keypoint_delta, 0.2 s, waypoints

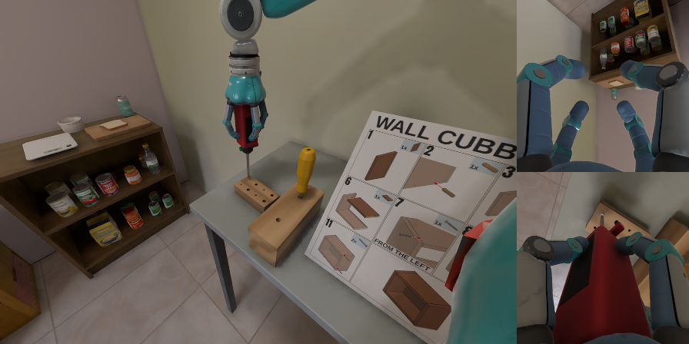R -27 188 412, 0 100 3, 51 2 -86, 35, tips 0 -25 122, 23 0 123, 0 23 123, -25 0 123. L -454 25 54, -14 81 56, -56 41 -72, 46, tips 0 30 123, 30 0 123, 0 -30 123, -29 0 123. Base. Head -38 37. Camera 369, 0 60 80, 100 0 0

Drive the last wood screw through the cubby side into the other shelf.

R501485501508500487493499513t500527485i462500474m500463474r538500475 L499500502498502496503499502t500500500i500500500m500500500r499500500 B500500500 E500500
